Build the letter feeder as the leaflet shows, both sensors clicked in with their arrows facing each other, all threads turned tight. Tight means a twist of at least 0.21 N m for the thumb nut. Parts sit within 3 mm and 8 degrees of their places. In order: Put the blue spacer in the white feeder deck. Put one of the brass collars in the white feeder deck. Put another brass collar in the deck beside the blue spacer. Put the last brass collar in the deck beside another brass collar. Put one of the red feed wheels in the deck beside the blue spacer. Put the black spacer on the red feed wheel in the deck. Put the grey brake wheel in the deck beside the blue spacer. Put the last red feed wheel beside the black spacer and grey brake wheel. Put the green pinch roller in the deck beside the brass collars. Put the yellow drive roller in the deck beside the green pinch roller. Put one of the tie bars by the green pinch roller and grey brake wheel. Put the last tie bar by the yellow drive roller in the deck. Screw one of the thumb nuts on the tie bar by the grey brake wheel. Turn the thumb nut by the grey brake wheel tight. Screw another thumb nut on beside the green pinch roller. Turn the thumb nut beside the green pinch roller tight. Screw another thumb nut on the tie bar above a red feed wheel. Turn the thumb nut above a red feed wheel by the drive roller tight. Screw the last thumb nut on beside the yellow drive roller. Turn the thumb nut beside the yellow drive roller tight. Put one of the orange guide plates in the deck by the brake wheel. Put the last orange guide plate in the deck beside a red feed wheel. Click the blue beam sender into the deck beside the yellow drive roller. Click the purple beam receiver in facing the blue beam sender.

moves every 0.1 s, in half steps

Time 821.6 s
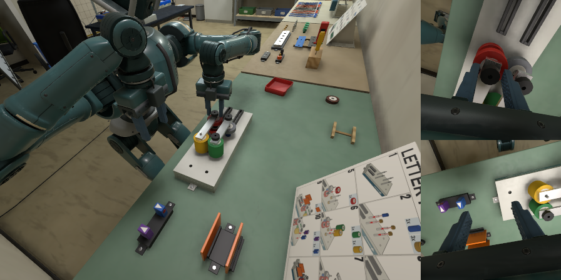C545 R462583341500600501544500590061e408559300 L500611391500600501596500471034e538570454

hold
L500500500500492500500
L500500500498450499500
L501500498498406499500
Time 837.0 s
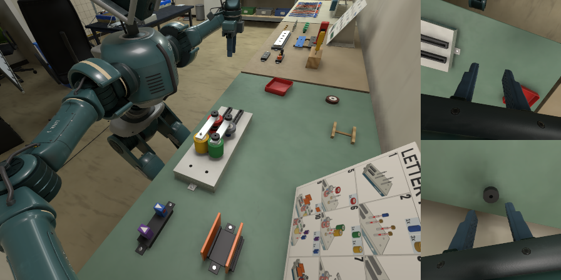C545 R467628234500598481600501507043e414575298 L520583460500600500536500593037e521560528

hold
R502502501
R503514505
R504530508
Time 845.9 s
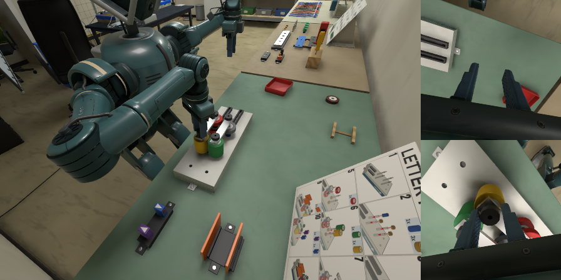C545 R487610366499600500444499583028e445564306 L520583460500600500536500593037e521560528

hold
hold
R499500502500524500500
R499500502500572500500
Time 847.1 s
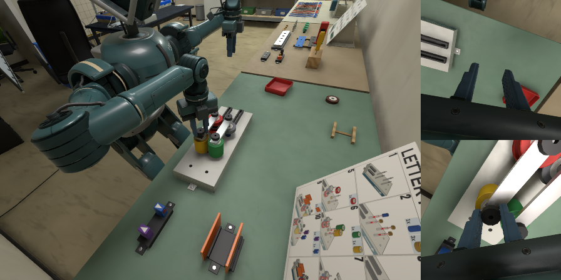C545 R487610366500600501596500530027e443558306 L520583460500600500536500593037e521560528

R503500499500620500500
R501500498500620500500e493482502
R501500498500620500500
R501500498500620500500
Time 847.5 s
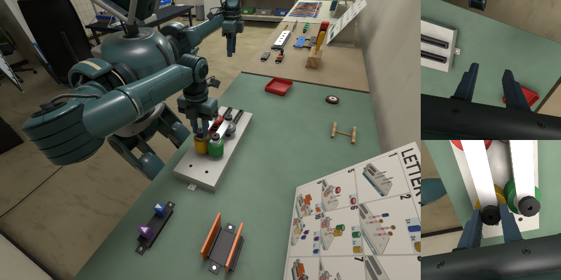C545 R487610366500600501590500456027e441554307 L520583460500600500536500593037e521560528

R501500498500622500500e494478504
R501500498500620500500
R499500497500622500500
R499500497500622500500e494478506
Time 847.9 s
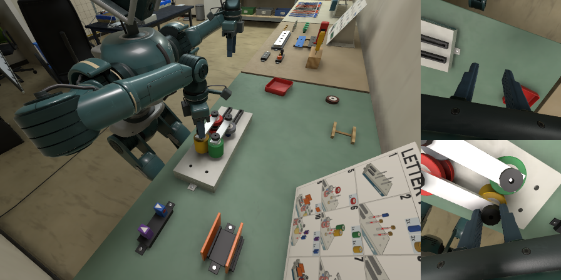C545 R487610366500600500512500401027e441550308 L520583460500600500536500593037e521560528

R499500497500622500500
R499500497502620501500
R499500497502622501500e493476508
R499500497500620500500
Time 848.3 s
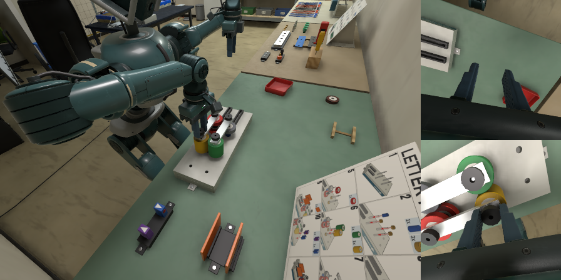C545 R487610366500600500432500427027e440545309 L520583460500600500536500593037e521560528

R498500499499620502500
R498500499499620502500
R498500499500620500500e494472513
R498500499500620500500
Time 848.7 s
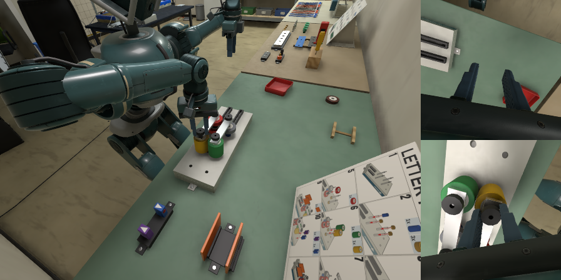C545 R487610366500600500400500505027e439540311 L520583460500600500536500593037e521560528

R498500499499596502500
R498500499499548502500
hold
R498500499500502500500
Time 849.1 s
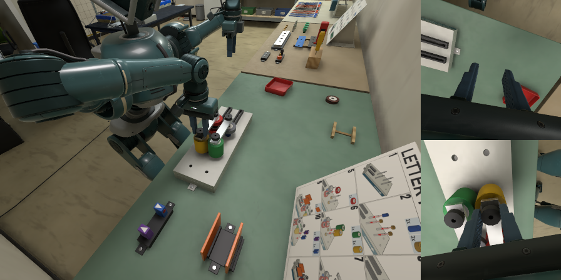C545 R487610366499600500407499536027e438538313 L520583460500600500536500593037e521560528

hold
hold
R500502500500498500510
R500502500499490502508
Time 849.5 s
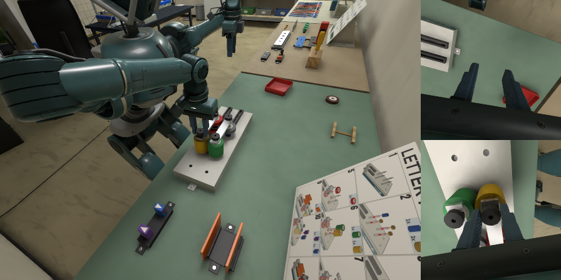C545 R487610366499600500407499536033e438538313 L520583460500600500536500593037e521560528

R500502500499450502500
R500500500502406501500
R500500500502384501500e502522488
R500498500500380500500
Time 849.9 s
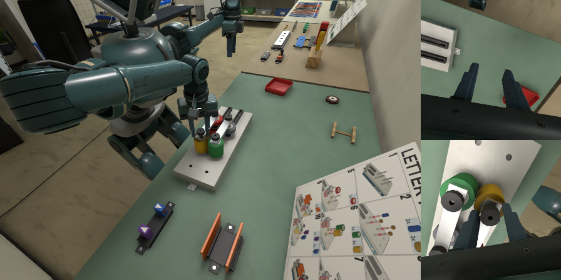C545 R487611366499600500404499471035e439541311 L520583460500600500536500593037e521560528

R500498500500376500500
R500500500502378501500
R500500500502378501500e503522491
R502498501502378501500
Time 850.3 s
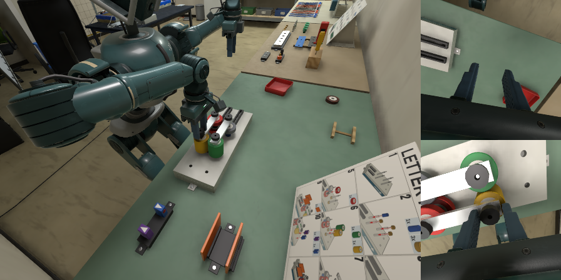C545 R487610366498600500462500407035e440546309 L520583460500600500536500593037e521560528

R502498501501378498500
R500502500501378498500e503520492
R498502499502378501500
R500500500502378501500
